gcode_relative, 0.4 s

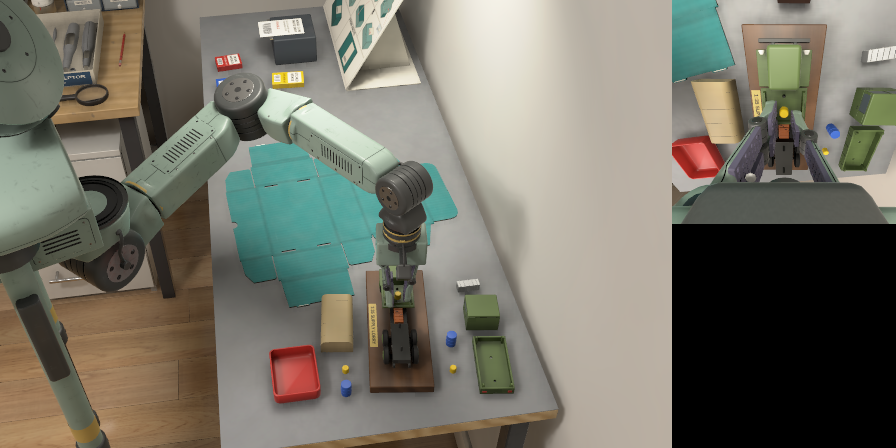R 678 -214 79, 0 0 -100, 88 -47 0, 18. Base. Camera 145 -1025 1183, 33 64 -69, 88 -47 -2

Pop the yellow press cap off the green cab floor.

G91 G1 X0.0 Y0.0 Z0.0 A0.0 B0.0 C0.0 S0.0
